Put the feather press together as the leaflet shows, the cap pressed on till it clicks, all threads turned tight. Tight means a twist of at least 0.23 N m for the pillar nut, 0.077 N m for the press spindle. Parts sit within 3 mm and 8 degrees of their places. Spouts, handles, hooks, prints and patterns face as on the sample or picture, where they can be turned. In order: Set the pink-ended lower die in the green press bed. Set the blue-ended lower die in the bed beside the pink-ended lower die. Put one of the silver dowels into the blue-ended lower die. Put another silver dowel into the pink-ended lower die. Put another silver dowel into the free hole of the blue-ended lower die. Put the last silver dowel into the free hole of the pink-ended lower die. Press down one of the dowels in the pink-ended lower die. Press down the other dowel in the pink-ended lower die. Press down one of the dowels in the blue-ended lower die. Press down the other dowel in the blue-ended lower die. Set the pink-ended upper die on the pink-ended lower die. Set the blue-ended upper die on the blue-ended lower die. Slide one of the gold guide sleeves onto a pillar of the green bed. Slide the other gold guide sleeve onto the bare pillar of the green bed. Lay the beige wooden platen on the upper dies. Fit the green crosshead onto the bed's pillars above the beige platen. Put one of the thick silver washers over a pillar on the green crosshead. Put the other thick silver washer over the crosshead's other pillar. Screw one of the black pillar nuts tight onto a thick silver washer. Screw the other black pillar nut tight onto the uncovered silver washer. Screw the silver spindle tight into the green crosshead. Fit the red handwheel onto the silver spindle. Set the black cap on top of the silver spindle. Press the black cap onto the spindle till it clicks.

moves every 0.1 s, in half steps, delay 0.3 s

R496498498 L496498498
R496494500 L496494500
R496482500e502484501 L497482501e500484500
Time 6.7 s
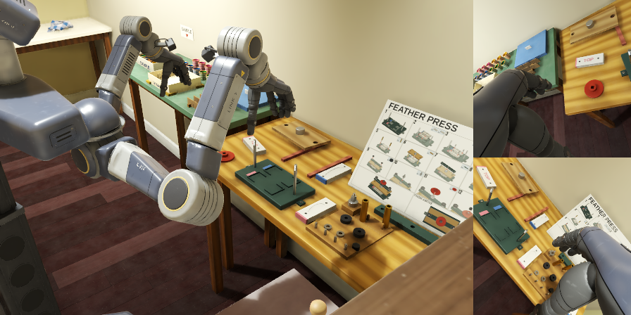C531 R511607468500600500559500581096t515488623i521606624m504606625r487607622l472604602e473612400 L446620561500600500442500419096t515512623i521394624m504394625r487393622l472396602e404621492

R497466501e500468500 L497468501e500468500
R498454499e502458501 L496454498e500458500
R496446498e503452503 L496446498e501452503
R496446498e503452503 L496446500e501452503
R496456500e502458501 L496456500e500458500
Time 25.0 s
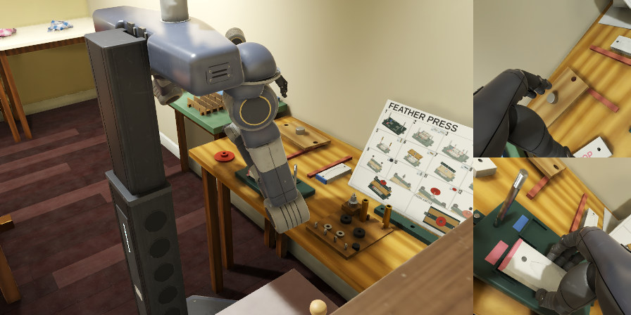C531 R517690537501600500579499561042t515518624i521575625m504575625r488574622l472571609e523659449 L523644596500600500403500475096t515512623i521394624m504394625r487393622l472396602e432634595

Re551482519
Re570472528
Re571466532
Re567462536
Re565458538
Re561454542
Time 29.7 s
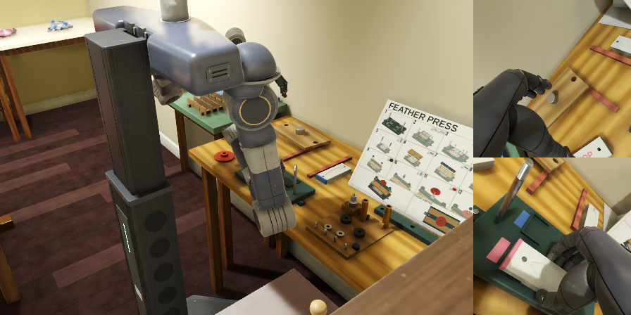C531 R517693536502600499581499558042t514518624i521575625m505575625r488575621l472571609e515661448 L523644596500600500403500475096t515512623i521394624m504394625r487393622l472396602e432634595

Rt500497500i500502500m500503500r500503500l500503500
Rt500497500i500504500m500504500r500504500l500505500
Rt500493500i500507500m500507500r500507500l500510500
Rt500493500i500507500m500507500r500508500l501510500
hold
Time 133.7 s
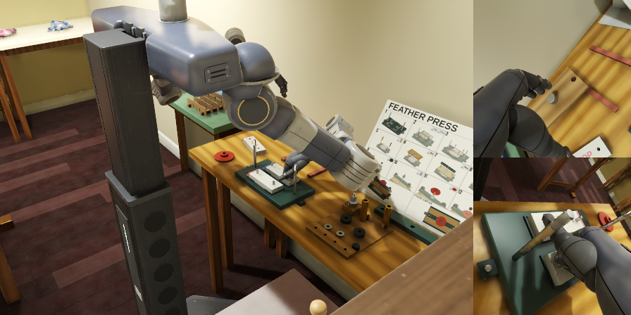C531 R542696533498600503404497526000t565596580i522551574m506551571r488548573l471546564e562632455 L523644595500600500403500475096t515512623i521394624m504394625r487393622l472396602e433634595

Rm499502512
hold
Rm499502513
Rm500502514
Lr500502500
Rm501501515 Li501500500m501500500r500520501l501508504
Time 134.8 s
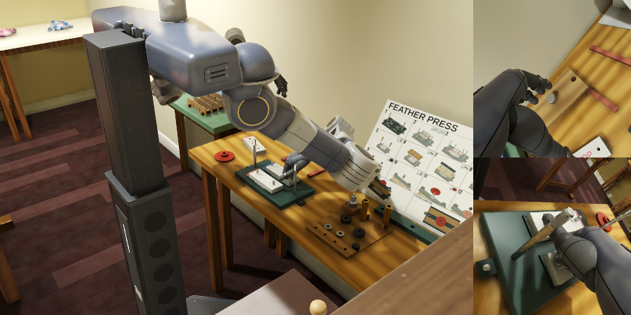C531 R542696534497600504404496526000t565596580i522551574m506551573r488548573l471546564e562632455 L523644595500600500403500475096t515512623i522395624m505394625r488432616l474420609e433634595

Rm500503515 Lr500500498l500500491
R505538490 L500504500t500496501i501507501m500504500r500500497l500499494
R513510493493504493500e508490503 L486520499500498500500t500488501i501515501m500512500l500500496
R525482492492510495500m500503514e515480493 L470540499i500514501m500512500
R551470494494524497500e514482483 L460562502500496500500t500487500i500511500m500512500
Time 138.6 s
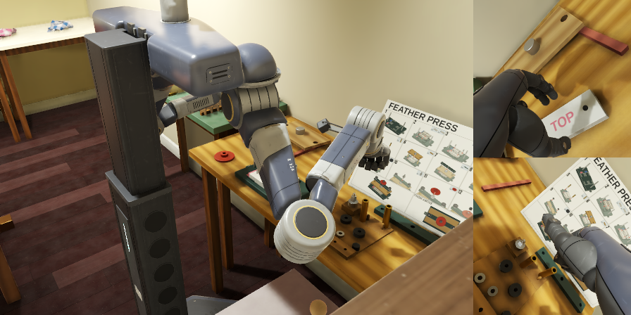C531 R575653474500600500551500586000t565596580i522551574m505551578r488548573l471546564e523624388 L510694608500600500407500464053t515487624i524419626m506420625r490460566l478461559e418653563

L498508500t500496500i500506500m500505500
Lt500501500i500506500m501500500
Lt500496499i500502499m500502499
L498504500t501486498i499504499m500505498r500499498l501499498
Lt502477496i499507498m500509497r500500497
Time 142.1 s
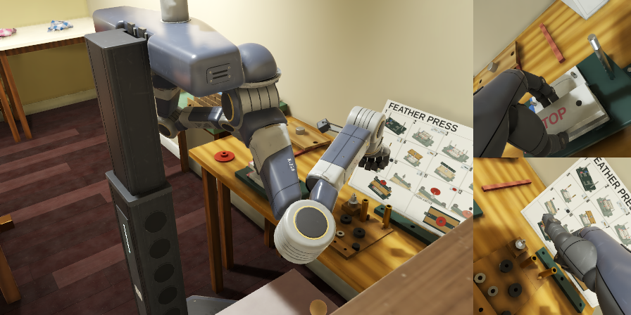C531 R575653474500600500551500586000t565596580i522551574m505551578r488548573l471546564e523624388 L517683536500600500417500444042t515482624i524426625m507426625r490458556l478458551e437654571

hold
L498504502500498498500
L498508502
L498508502500498498500
L498504502
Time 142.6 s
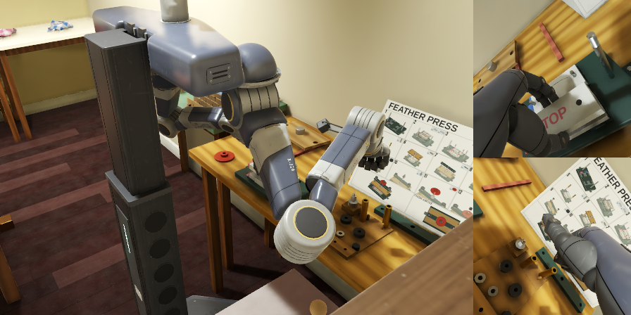C531 R575653474500600500551500586000t565596580i522551574m505551578r488548573l471546564e523624388 L517683536500600500417500444042t516482624i524426625m507426625r490457556l478458551e437654571

L498504500
L498504500
L498506500t501478495
hold
hold
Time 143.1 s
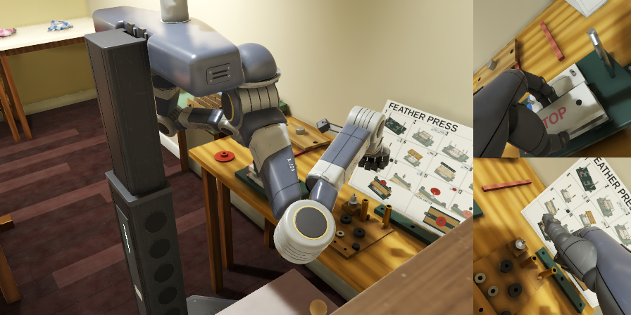C531 R575653474500600500551500586000t565596580i522551574m505551578r488548573l471546564e523624388 L517685536501600500418501443041t516482624i524426625m507426625r490457556l478458551e437653572

L498502500
L498496500
L498492500
L496490500
hold
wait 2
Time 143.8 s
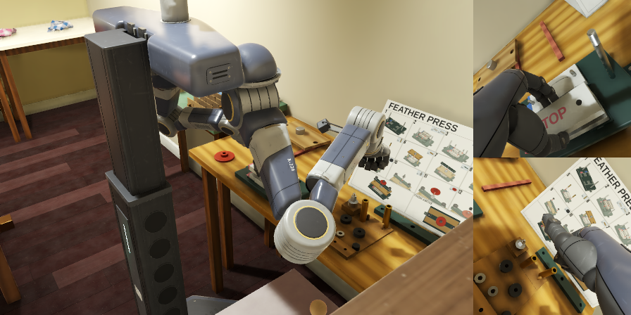C531 R575653474500600500551500586000t565596580i522551574m505551578r488548573l471546564e523624388 L517685536501600500418501443041t516482624i524426625m507426625r490457556l478458551e437654572

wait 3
L498498502
hold
Lt500478495
hold
hold
L498502502502500500500
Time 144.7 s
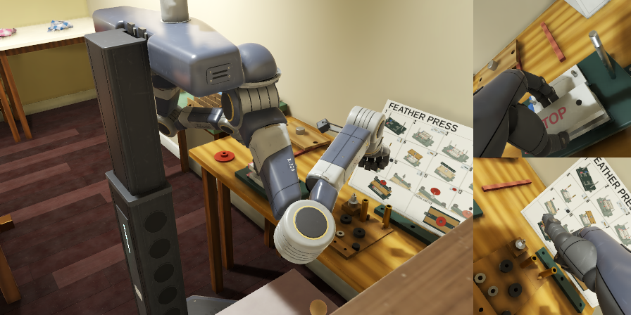C531 R575653474500600500551500586000t565596580i522551574m505551578r488548573l471546564e523624388 L517684537501600500418501443041t516482624i524426625m507426625r490457556l478458551e437654572

hold
L498504500
L498506500500500498500
L498506500
L496504500
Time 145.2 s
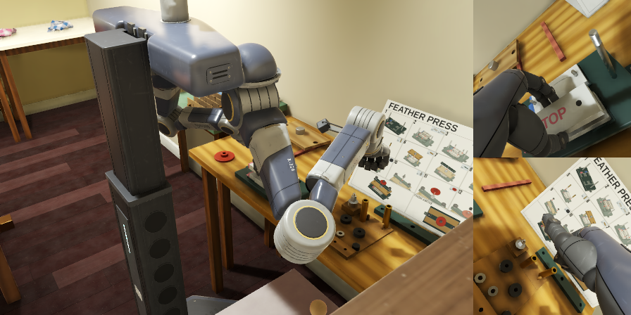C531 R575653474500600500551500586000t565596580i522551574m505551578r488548573l471546564e523624388 L517684537501600501418501443041t515482624i524426625m507426625r490457556l478458551e437654572

L496504500
L498504502
hold
hold
hold
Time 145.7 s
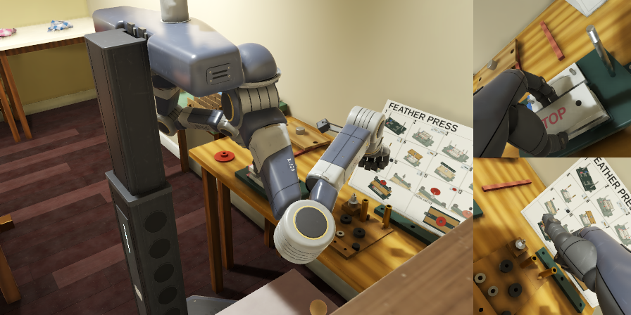C531 R575653474500600500551500586000t565596580i522551574m505551578r488548573l471546564e523624388 L517686537502600501418502443041t515482624i524426625m507426625r490457556l478458551e437653573

L498506500500498500500
L498514500502496500500
L498514500
L498508500t503478495m499511497
hold
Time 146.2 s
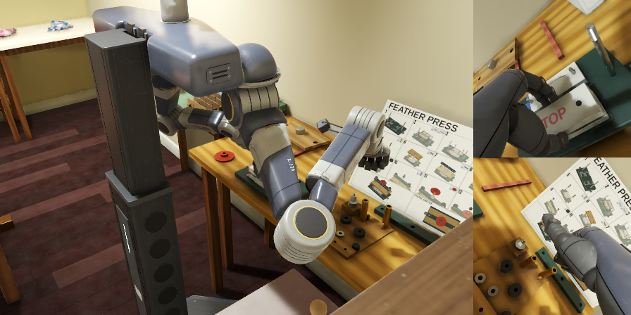C531 R575653474500600500551500586000t565596580i522551574m505551578r488548573l471546564e523624388 L517688537501600501419502442041t515482624i524426625m507426625r490457556l478458551e437653573

hold
Rt502498501i500498504
Rt511480514i499499524m500501510
Rt507448532i499515544m500509529r500497498l501498499
Rt479421542i501544545m501531543r501495496l504496498
Rt443415530i502555524m501546535r502494495l506495498
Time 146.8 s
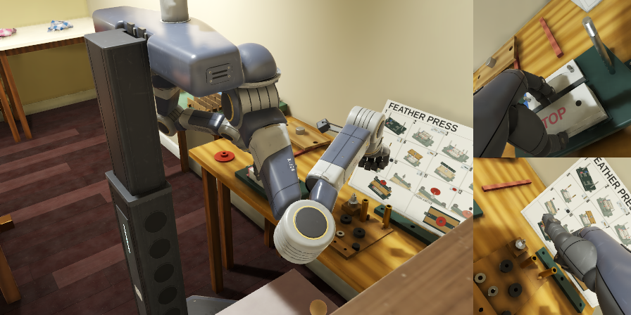C531 R575653474500600500551500586000t566594580i522550577m505551578r488548573l471546564e523624388 L517689537501600502419502442041t515482624i524426625m506426625r490457556l478458551e437653573

Rt446440512m501545517l506495497
Rt468474501m501523503r501497497
Rt488488497m501512500l503498498
Rt495494498
Ri500501500m500504500l501500499
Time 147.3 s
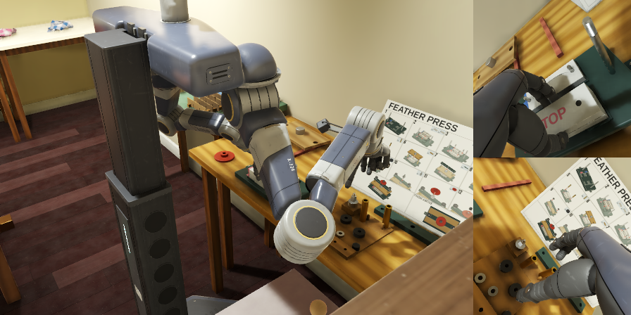C531 R575653474500600500551500586091t523495625i523604625m506599626r490542568l477540561e523624388 L517689537501600502419502442041t515482624i524426625m506426625r490457556l478458551e437653573

hold
hold
R519512494500488500500t500509502i500496501m500496500 Lt502484497i499508499m499508498
R541526486500476500500t500517502i500488501m500488500 L498500500t501494500i500503500m500503500
R558542475500462500500i500489500 Lt500501500i500499500m500499500
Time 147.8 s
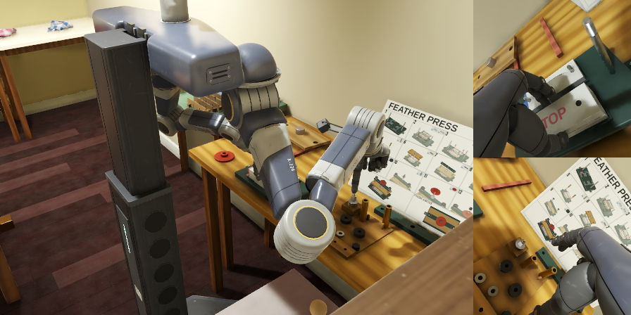C531 R575653474500600500551500586096t515488623i523605624m506606626r490540566l479539560e523624388 L517689537501600502419502442041t515482624i524426625m506426625r490457556l478458551e437653573

R564552461500450500500t500511500i501492499m500489500 L498496500t500502500i500498500m500498500
R563558451500444500500t500507499i501492499m500489500 L498480502t500503500i500497500m500497500
R557558443500440498500t500503500i500495500m500495500 L501460508t500504500i500496500m500496500
R550560436500438498500t500502500i500495500m500495500 L513454533498504500500t500503500i500496500r500502503l500502504
R546560432500438498500t500504500i500499500m500499500r500500499e560484527 L525458560498508500500r500503504l500501503
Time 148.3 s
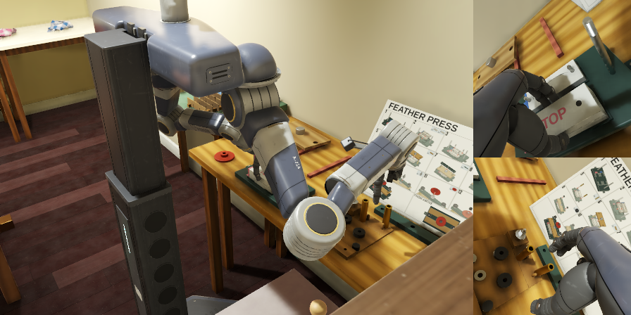C531 R588663467499600500521500598072t515505625i524592625m506593626r490540566l479539559e531623391 L517688537501600502419502441046t515485624i524424625m506423625r490457556l478458551e437653572

R538560429498440498500t500509499i500497500m500497499r500500498l500500499 L527460585500512500500m500499500r500502506l501502506
R529558426498444498500t499500500i500499500m500499500r500500499l501500500 L522462596500512500500t500499500r500501503l500501503e481478532
R516550431500452498500i500499500m500498500r500500501l500500501 L513464602500512500500r500500502l500500503
R507542438500462498500m500499500r500500501l500500501 L505464601500514498500r500500502l500500502
R500534458498476498500t500498500 L495464600500514498500
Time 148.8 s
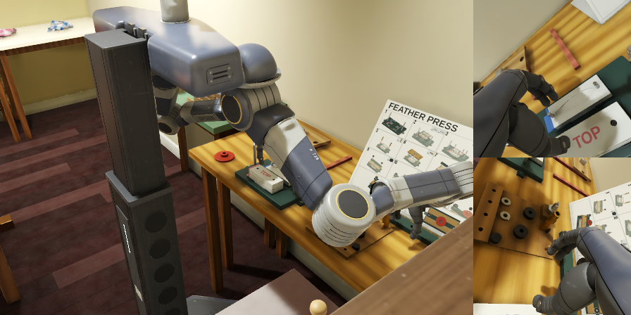C531 R601680449499600500465499594057t515513624i524585625m506586625r490540565l479539559e546621399 L522677551501600501415501447053t515488624i524420625m506420625r490460561l479460556e435651577

R496526478498488498500 L485466601500514500500r500500502l501500502
R497514494 L473466600500514500500r500500502
R498502500498498500500 L463466595500514500500r500500502l500500501
R498498500 L452466590500516500500e436450518
L442468585500516500500e433450510
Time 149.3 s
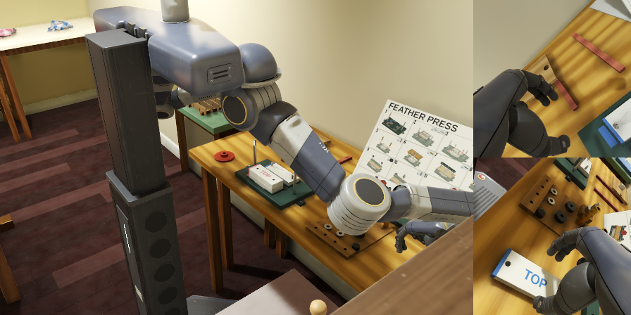C531 R603690438500600501443499582061t515509625i524585625m506584625r490540566l478539560e550621403 L522667579501600501409501458052t515487624i524420625m506420625r490460564l479460559e423640587

L431468576500514500500
L422470567500514500500
L413472554500514500500
L408476544498514500500
L409482530498512502500
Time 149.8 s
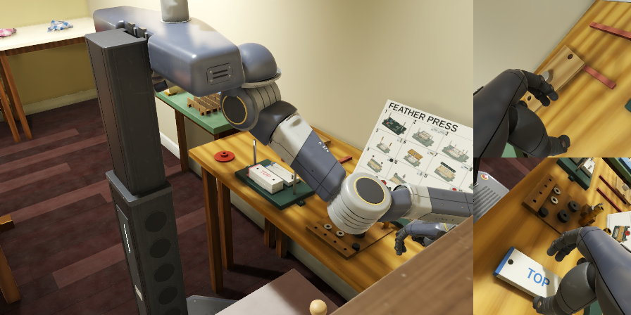C531 R603690438500600500442500581061t515509625i524585625m506584625r490540566l478539560e550621403 L507658602501600501404501471052t515487624i524420625m506420625r490460566l478460559e405628588

L416486519500510502500
L433492506500508500500
L454496500500504500500
L476500498
hold
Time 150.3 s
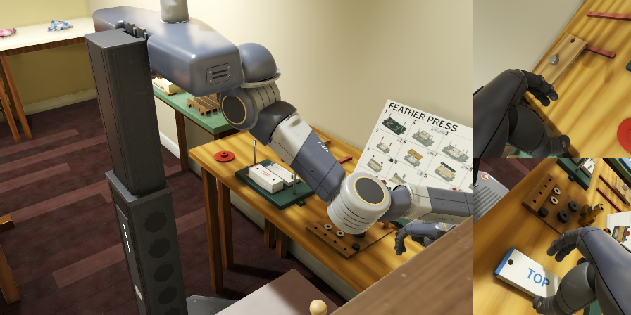C531 R603690438500600500442500582061t515509625i524585625m506584625r490540566l478539560e550620403 L484653612501600500402501482052t515487624i524420625m506420625r490460566l478460559e390625576

L498500498
hold
R498500500t500504500i500496500m500496500
R496514500i500495500m500495500
R496528500t500504500i500495500m500495500 L498500500
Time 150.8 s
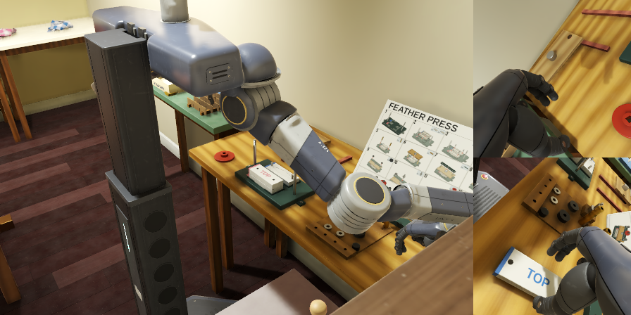C531 R603690438500600500442500582061t515509625i524585625m506584625r490540566l478539560e550620404 L480653611501600500401501483052t515487624i524420625m506420625r490460566l478460559e389625574

R498532500t500504500i500495500m500495500
R498530500t500504500i500495500m500495500
R498522500t500504500i500495500m500495500
R498514500t500504500i500495500m500495500
Rt500499500i500495500m500500501
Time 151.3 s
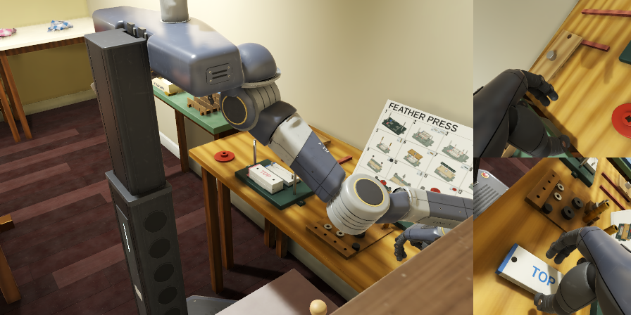C531 R603696438500600500442500581049t515514625i524578625m506578625r490540566l478539560e551623406 L480653611500600500401500483052t515487624i524420625m506420625r490460566l478460559e389625574

Rt500504500i500499500m500499500
Rt501513498i499496499m500495498r500500498l501500498
R498504500t502522496i499492498m500491497r500500497
R498502500t502522495i499490498m500490497l501500497
Rt502522495i499488498m500489497r500500497l501500497
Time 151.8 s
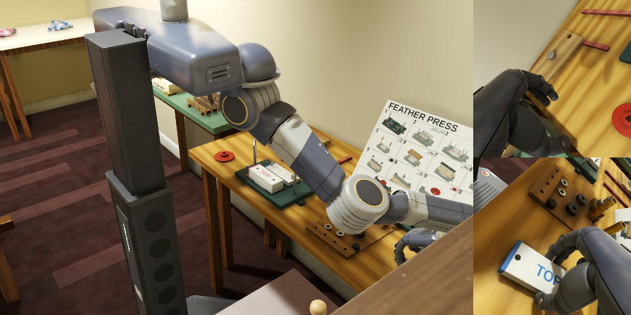C531 R603699438500600500442500581044t515515625i524574626m506575626r490540566l478539560e551624407 L480653611500600500401500483052t515487624i524420625m506420625r490460566l478460559e389625574

Rr500500497
Rm499489497r500500497l500500498
R500498500500502500500r500500497l500500498
R501480506500504500500e499488490
R504458518500508500500r500501497l500501498e497484484
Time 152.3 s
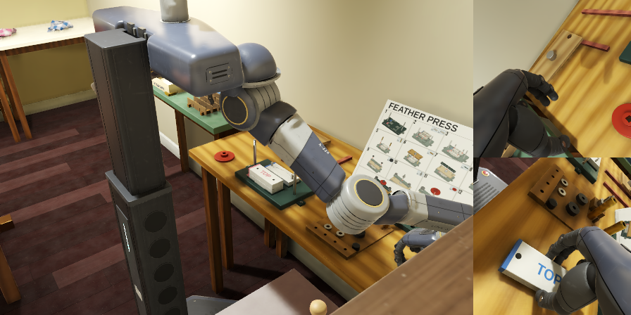C531 R603699438500600500442500582042t515517624i524574625m507574625r490540561l479539556e551624407 L480653611500600500401500483052t515487624i524420625m506420625r490460566l478460559e389625574

R506444545500516500500e495488486
R508440571502522500500e497492492
R504442587500526500500r499501498l500501499e496496496
R498448592500528500500e496500498
R491456596500530498500e496502498
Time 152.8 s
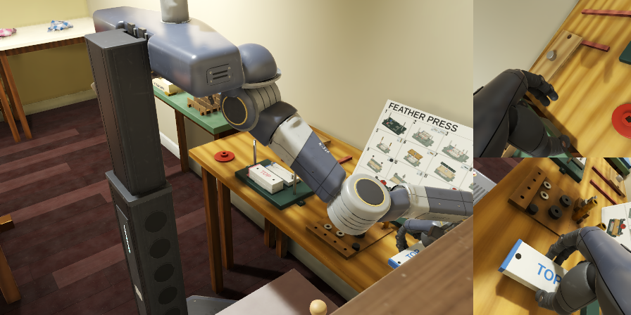C531 R605688447500600500452500588042t515517624i524574625m506574625r490541558l479540553e551621404 L480653611500600500401500483052t515487624i524420625m506420625r490460566l478460559e389625574

R486460595502532500500r500502499l500501499e496506500
R477464596502532500500e498508504
R473468596500532500500e499506506
R467472595500534500500e503504506
R461474595502534500500e507504509
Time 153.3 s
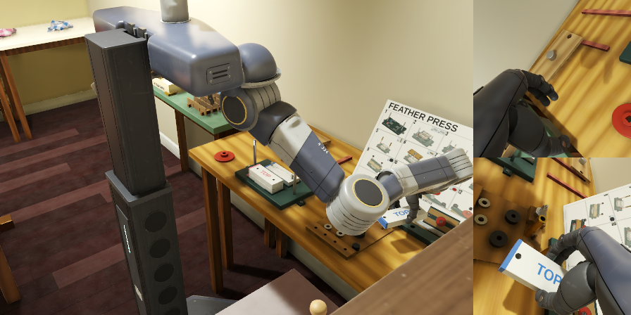C531 R602677473500600500478500598042t515517624i524574625m506574625r490543556l478542551e550622404 L480653611500600500401500483052t515487624i524420625m506420625r490460566l478460559e389625574

R458478593502534500500e511504513
R452482592502536500500e514502519
R448484590502536500500
R442488585500536500500
R438492583500536500500
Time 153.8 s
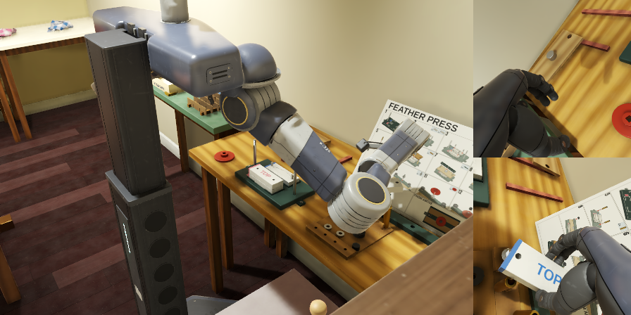C531 R592671499500600500510500599042t515517624i524574625m506574625r490543556l478542551e553623407 L480653611500600500401500483052t515487624i524420625m506420625r490460566l478460559e389625574

R434494583502536500500
R429498578502534500500
R425502572500534500500
R424506568500534500500e508538587
R420508565500534500500e504536593
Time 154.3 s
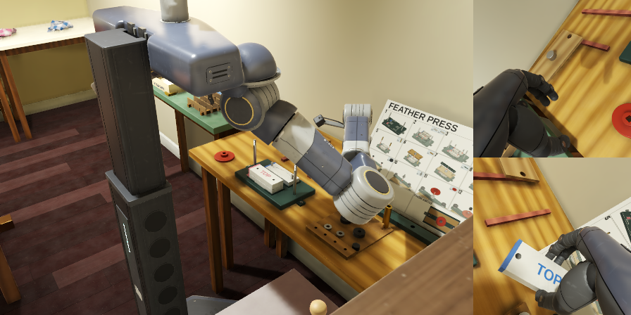C531 R575669523500600500541500591042t515517624i524574625m506574625r490543556l478542551e558628421 L480653612500600500401500483052t515487624i524420625m506420625r490460566l478460559e389625574

R414512559500532500500e493536596
R413518552500532500500e484534595
R410524544500530500500e476532592
R410528536502528498500e468530586
R417532527502524498500t501522496
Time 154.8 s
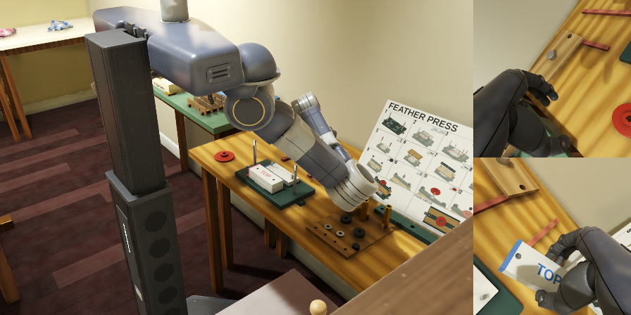C531 R555672539500600500564501577042t515517624i524574625m506574625r490543556l478542551e558637441 L480653612500600500401500483052t515487624i524420625m506420625r490460566l478460559e389625574

R428534516500520500500
R453534506500514500500
R476530500500508500500
R490516497
R498504498
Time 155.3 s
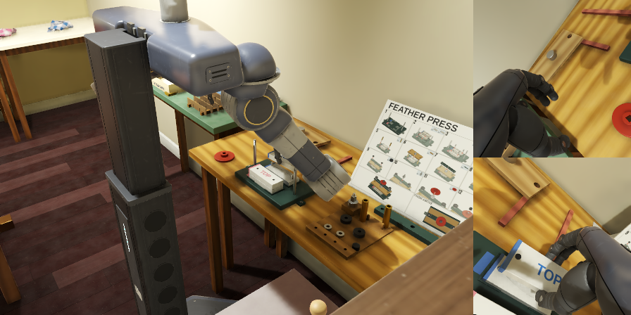C531 R533681547501600500581500559042t515517624i524573625m506574625r490543556l478542551e548646463 L479653612501600500401501483052t515487624i524420625m506420625r490460566l478460559e389625574

hold
hold
hold
hold
hold
R500498496
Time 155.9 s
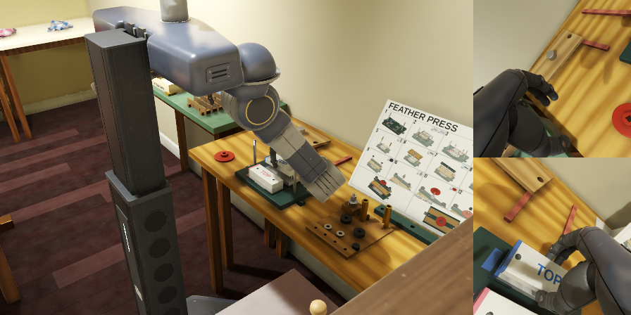C531 R531684547500600500582500558042t515517624i524573625m506574625r490543556l478542551e547647463 L480653612501600500401501483052t515487624i524420625m506420625r490460566l478460559e389625574

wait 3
R498502498502502502500
R498504496504504504500
R500506496m500490498
R500506496
R500504498
